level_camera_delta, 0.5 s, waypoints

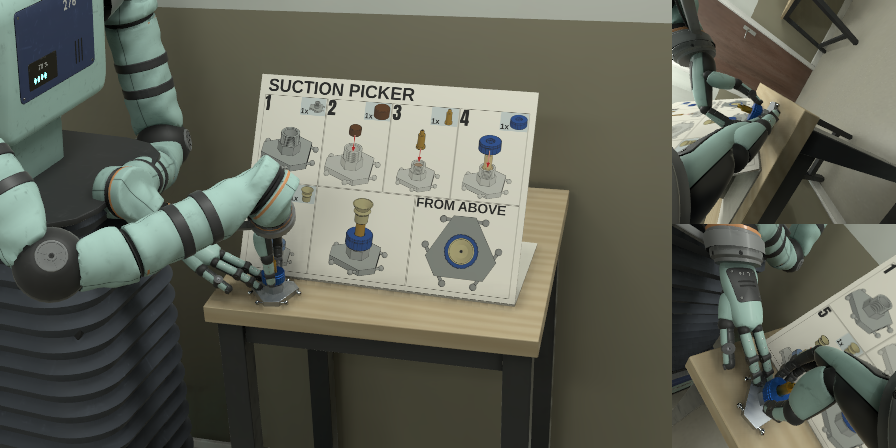R -130 789 1412, 1 100 0, 2 0 100, 27, tips 13 20 104, 20 59 105, 5 60 105. L -221 842 1458, 18 97 18, -93 11 35, 25, tips 47 -87 63, 22 -121 81, 4 -129 86. Base. Camera 827, -2 45 89, 100 5 0

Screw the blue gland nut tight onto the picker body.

R502500499500431501505t500497500i500504500m500503500 L498517505507500511485i503529520m503515514 B500500500
